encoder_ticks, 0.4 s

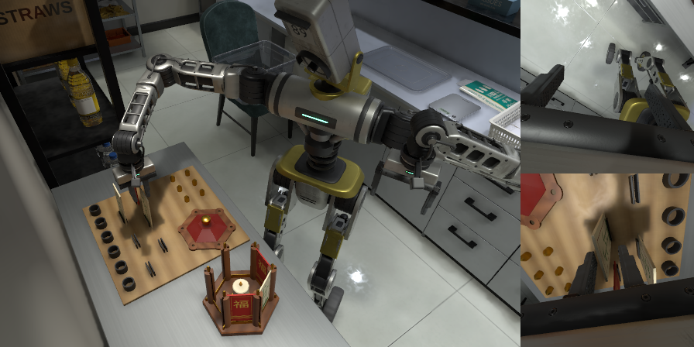R joints 93 81 -107 101 -92 76 -41, 385 -431 144, 0 0 -100, 89 -46 0, 30. L joints 110 81 -70 143 125 -110 69, 220 271 354, 0 0 -100, 0 -100 0, 110. Torso joints 471. Base. Camera 925 259 1010, -65 -33 -69, -48 88 3
3102,2965,836,3202,998,2916,1577,30,3304,2970,1247,3673,3472,796,2831,110,471,0,0,2048

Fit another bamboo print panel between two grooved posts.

3086,2958,829,3195,993,2895,1579,0,3304,2970,1247,3673,3472,796,2831,110,471,0,0,2048
